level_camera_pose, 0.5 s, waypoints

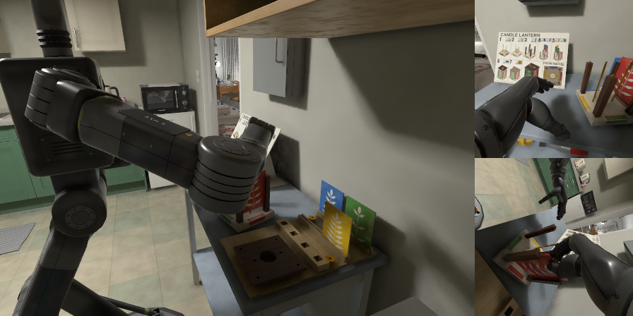R 24 357 788, 27 92 29, -65 -5 76, 0, tips 16 41 125, 25 55 125, 7 53 126, -10 43 56, -22 42 51. L -173 429 964, 64 71 -28, -63 29 -72, 96, tips 15 12 123, 21 -106 124, 4 -106 125, -13 -107 122, -28 -104 102. Base. Camera 540, -1 35 94, 100 2 0
R506589447527592529435495576000t500500500i500500500m500500500r500500500l500500500 L457607491564571472437529428096t500500500i500500500m500500500r500500500l500500500 B500500500

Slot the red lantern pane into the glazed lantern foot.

R506590447527592529435495576000t500516494i498493497m499491495l501499500 L457607491564571472437528428096
